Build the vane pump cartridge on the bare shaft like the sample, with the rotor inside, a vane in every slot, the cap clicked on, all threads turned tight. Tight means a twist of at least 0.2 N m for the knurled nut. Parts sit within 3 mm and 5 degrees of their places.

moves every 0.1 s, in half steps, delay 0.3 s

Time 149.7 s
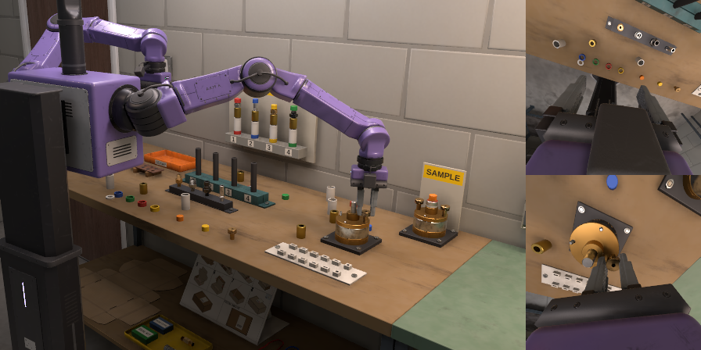C517 R574637613500600500599500488024e498546618 L416587695500600500586500448094e337524723

R500500500500364500500
R500500500500350500500
R497500500500346500500
R499500501500344500500
R497500500500342500500
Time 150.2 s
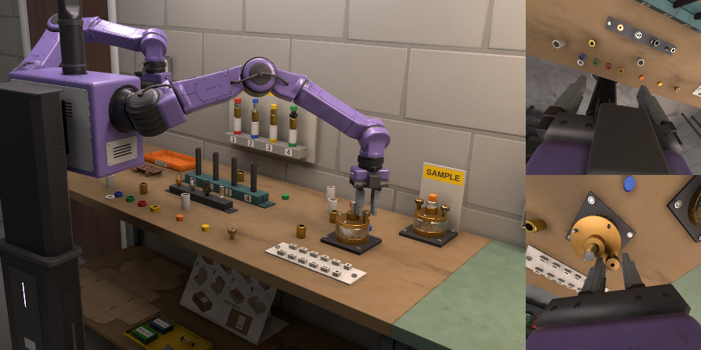C517 R574637613500600500599500516031e498545616 L416587695500600500586500448094e337524723

R500500500500342500500
R500500500500342500500
R500500500500342500500
R500498500500342500500
R500498500500344500500
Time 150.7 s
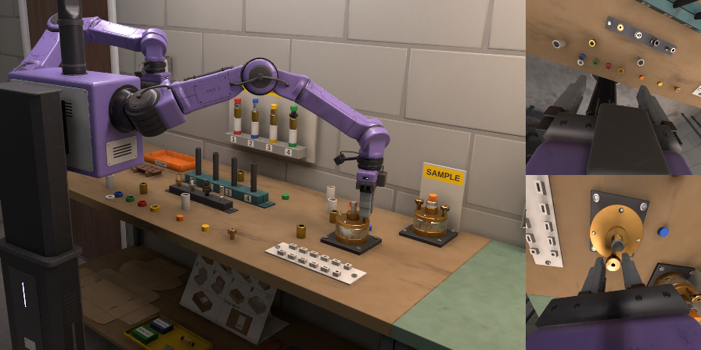C517 R574637613500600500525500597031e499544609 L416587695500600500586500448094e337524723

R499500499500344500500
R500498500500344500500
R500500500500342500500
R500500500500342500500
R499500501500342500500
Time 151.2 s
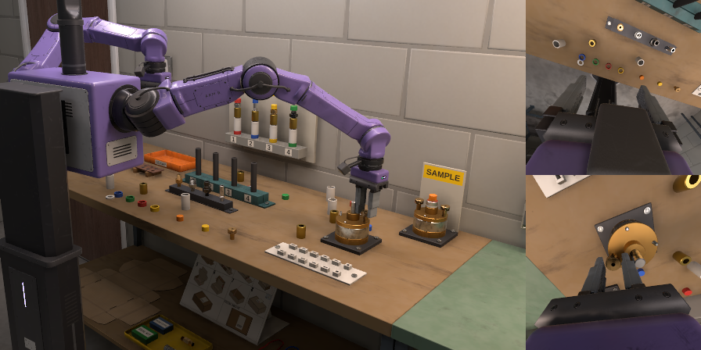C517 R574637613500600500427500569031e499544602 L416587695500600500586500448094e337524723

R499500501500344500500
R500500500500344500500
R500500500500344500500
R500498500501342499500
R500498500501342499500
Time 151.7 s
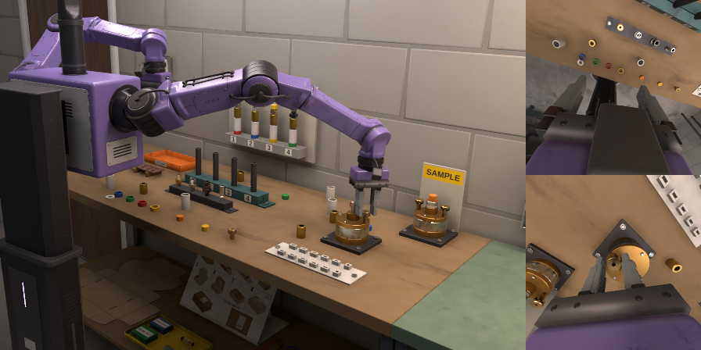C517 R574637613500600500405500469031e500547595 L416587695500600500586500448094e337524723

R500500500500342500500
R500500500500342500500
R500500500500344500500
R500500500500352500500
R500500500500390500500
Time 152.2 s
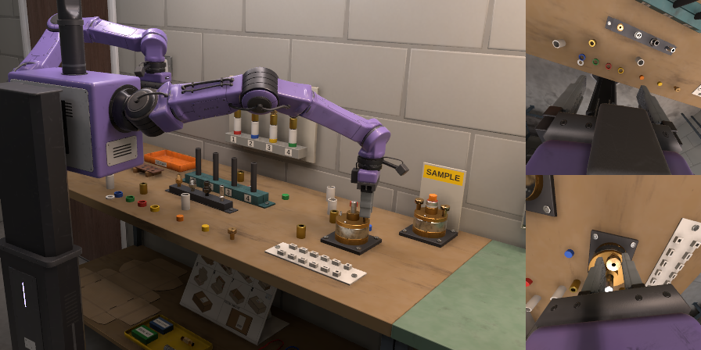C517 R574637613500600500470500404031e500551588 L416587695500600500586500448094e337524723

R500500500500444500469
R500500500500520500500
R500500500500584500500
R500500500500628500500
R499500501500648500500
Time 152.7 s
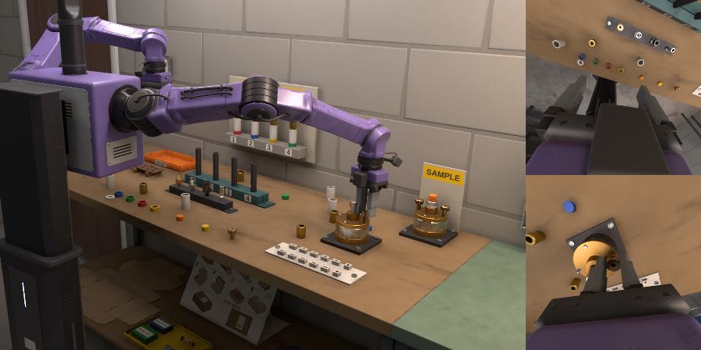C517 R574637613500600500561500420027e500554585 L416587695500600500586500448094e337524723

R499500501500656500500e497478520
R499500501500658500500
R499500501500658500500
R499500501500658500500
R499500501499656499500
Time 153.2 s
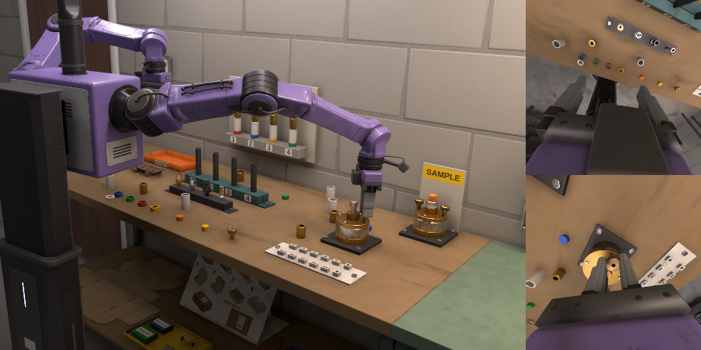C517 R574637613500600500493500400025e500551588 L416587695500600500586500448094e337524723

R499500501499658499500
R499500501500658500500
R500500503500658500500
R500500503500658500500
R500500503500656500500
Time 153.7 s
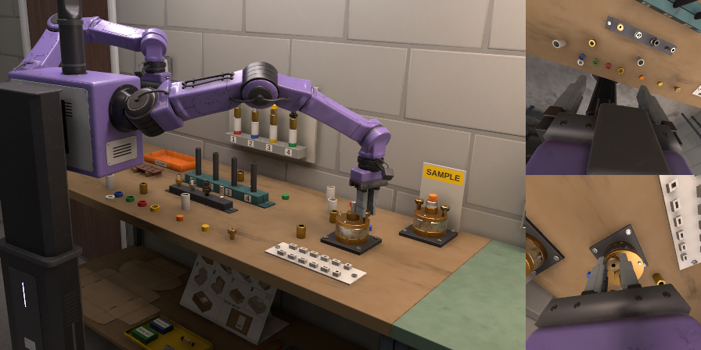C517 R574637612500600500409500458025e500547594 L416587695500600500586500448094e337524723

R500500503500656500500
R501500501500656500500
R501500501500658500500
R501500501500658500500
R501500501500658500500
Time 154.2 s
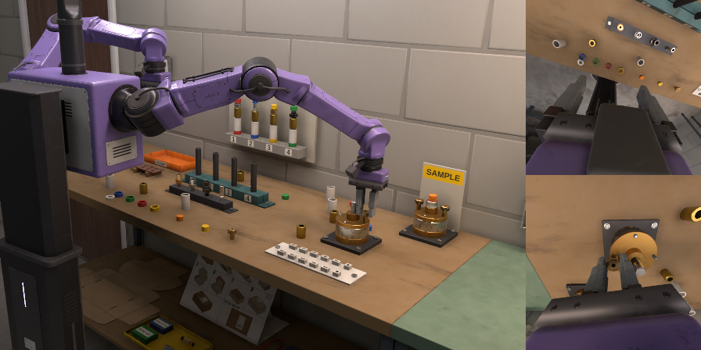C517 R574637612500600500420500559025e499544602 L416587695500600500586500448094e337524723

R501500501500658500500
R501500501500658500500
R501500501500658500500
R503500500500656500500
R503500500500656500500
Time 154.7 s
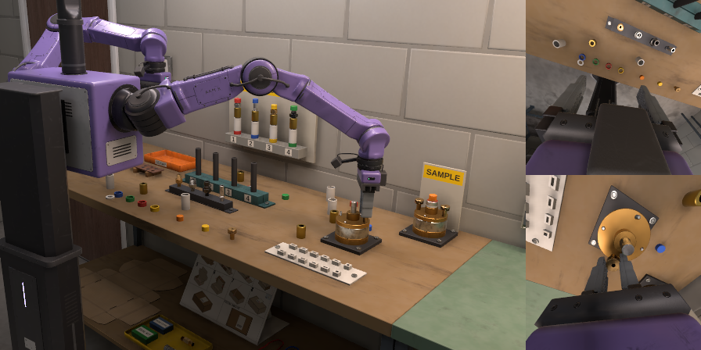C517 R574637613500600500513500599025e499544609 L416587695500600500586500448094e337524723

R503500500500656500500
R503500500500650500500
R501500499500610500500
R501500499500564500500
hold
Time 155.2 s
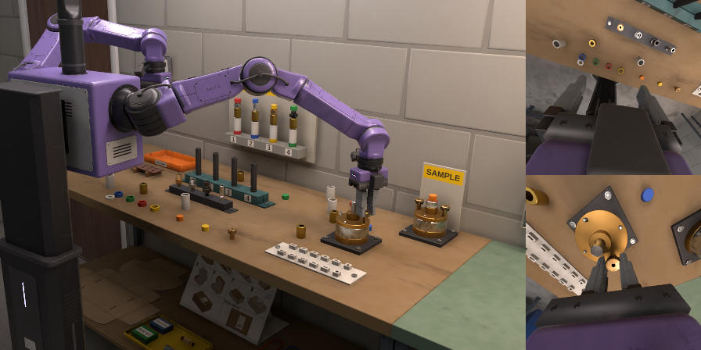C517 R574637613500600500589500546025e498545615 L416587695500600500586500448094e337524723

hold
hold
hold
R500500500499452501510
R500500500499404501507
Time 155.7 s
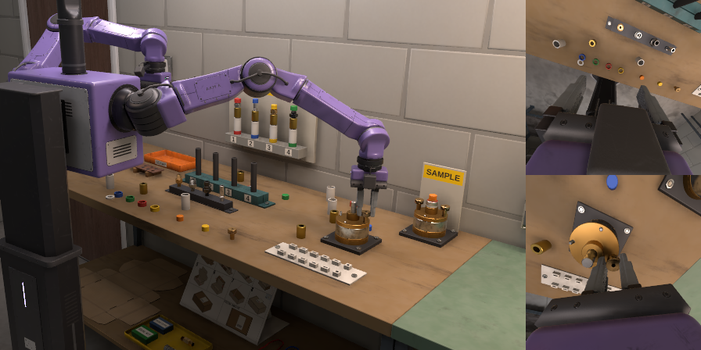C517 R574637613500600501599500488025e498546617 L416587695500600500586500448094e337524723

R500500500500366500500
R500500500500350500500
R499500499500344500500
R499498499500342500500
R500500500500342500500
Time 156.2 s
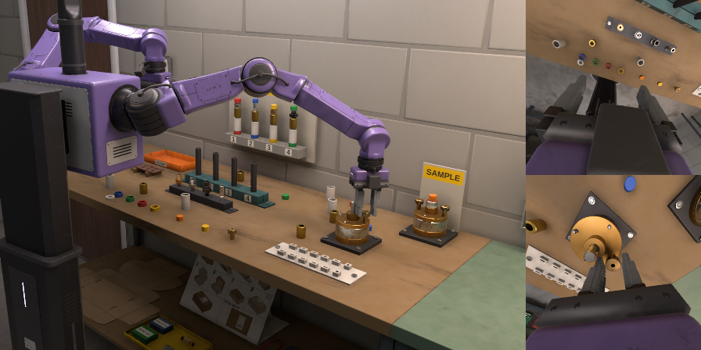C517 R574637613500600500597500526032e498545616 L416587695500600500586500448094e337524723

R500500500500344500500
R500500500500344500500
R500500500500344500500
R499498501500342500500
R499500501500342500500
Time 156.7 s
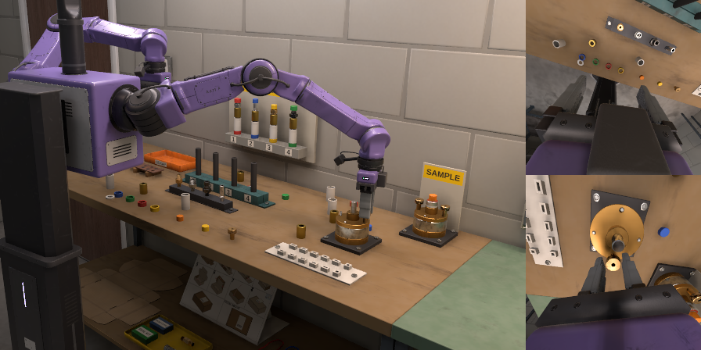C517 R574637613500600500525500597032e499544609 L416587695500600500586500448094e337524723

R496500499499342501500
R494502497500342500500
R499498499500342500500
R500500500500342500500
R500502500500342500500
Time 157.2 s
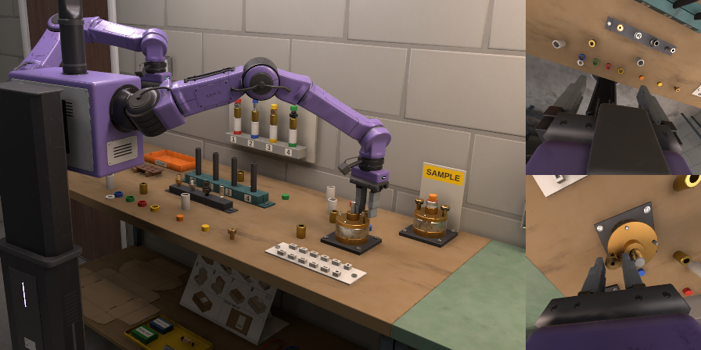C517 R574637613500600500428500569032e500545602 L416587695500600500586500448094e337524723

R500502500500342500500
R500500500500344500500
R500498500500344500500
R500498500500344500500
R500498500500342500500
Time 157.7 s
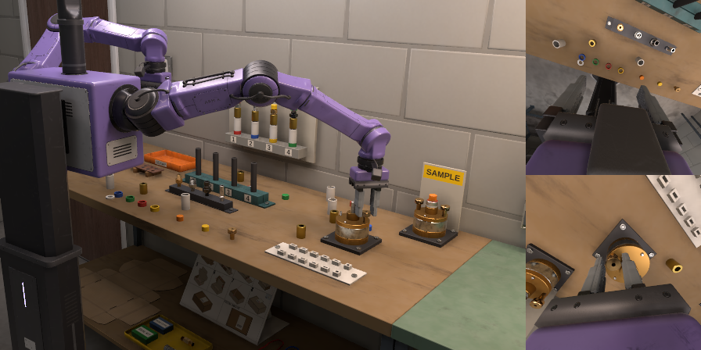C517 R574637613500600500405500469032e500547595 L416587695500600500586500448094e337524723

R500500500500342500500
R500500500500342500500
R500500500500344500500
R500500500500352500500
R500500500501390501500
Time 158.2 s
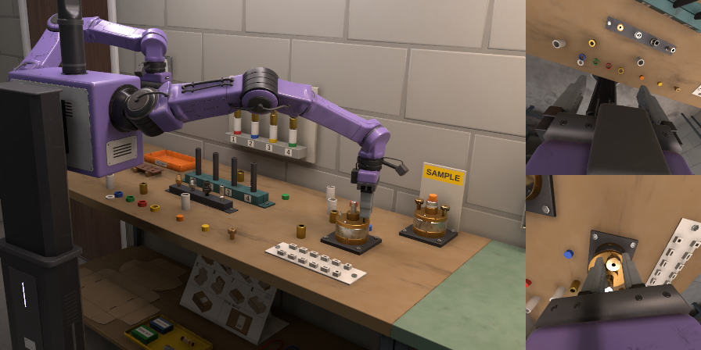C517 R574637613500600500481500402032e500551589 L416587695500600500586500448094e337524723

R497502497500444500468
R499502499500520500500
R500500500501586499500
R500500500500630500500e500484517
R500500500500650500500
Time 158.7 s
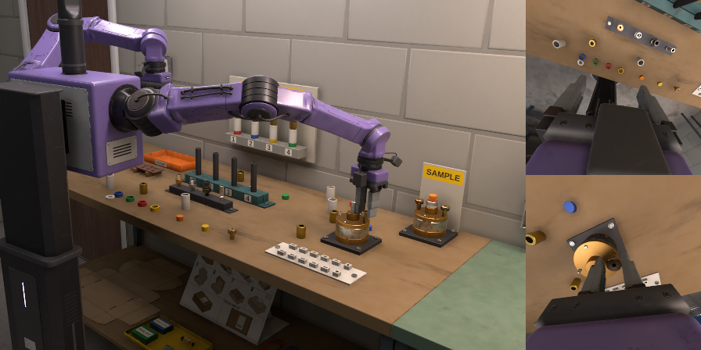C517 R574637613500600500562500422025e500554585 L416587695500600500586500448094e337524723

R499500501500656500500
R499500501500658500500
R499500501500658500500
R499500501500660500500
R499500501500660500500
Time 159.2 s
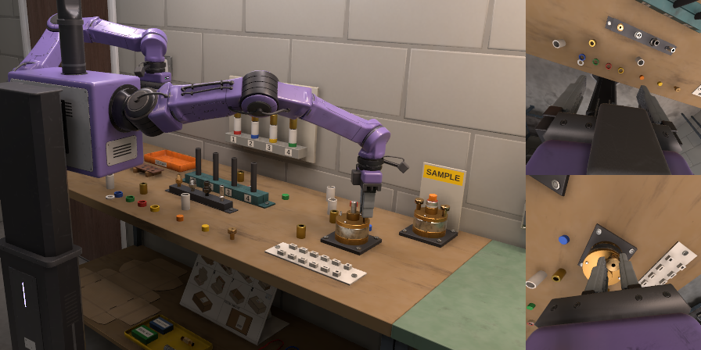C517 R574637613500600500492500400024e500551588 L416587695500600500586500448094e337524723

R499500501500660500500
R499500501500658500500
R500500503500658500500
R500500503500658500500
R500500503500658500500
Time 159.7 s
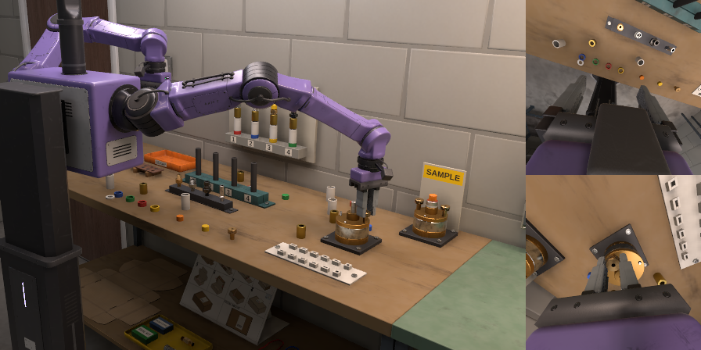C517 R574637612500600500408500460024e500547594 L416587695500600500586500448094e337524723

R501500501500658500500
R501500501500660500500
R501500501500660500500
R501500501500660500500
R501500501500660500500
